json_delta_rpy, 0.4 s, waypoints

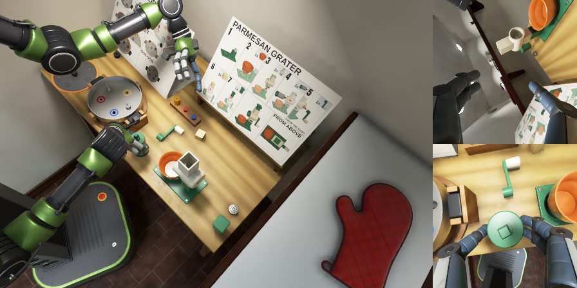R 430 54 76, 40 14 -91, 33 -94 0, 49, tips 0 -33 145, 12 33 146, -12 33 146. L 644 90 276, -18 -96 -21, 54 8 -84, 83, tips 0 51 146, 12 -49 147, -12 -49 147. Camera 442 -413 961, 25 37 -90, 92 -38 10

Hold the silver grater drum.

{"right": {"position": {"x": -0.3, "y": 1.3, "z": 1.3}, "rotation": {"roll": 0.0, "pitch": -0.1, "yaw": 0.0}, "grip": 0.25, "thumb": {"thumb_x": 0.0, "thumb_y": 12.8, "thumb_z": -3.0}, "index": {"index_x": 0.0, "index_y": -9.5, "index_z": -1.2}, "middle": {"middle_x": 0.0, "middle_y": -10.0, "middle_z": -1.7}}, "left": {"position": {"x": -94.3, "y": 67.6, "z": -30.6}, "rotation": {"roll": -22.8, "pitch": 4.7, "yaw": 8.5}, "grip": 0.70, "thumb": {"thumb_x": 0.0, "thumb_y": 2.5, "thumb_z": -0.1}, "index": {"index_x": 0.0, "index_y": -2.0, "index_z": -0.2}, "middle": {"middle_x": 0.0, "middle_y": -2.0, "middle_z": -0.2}}}
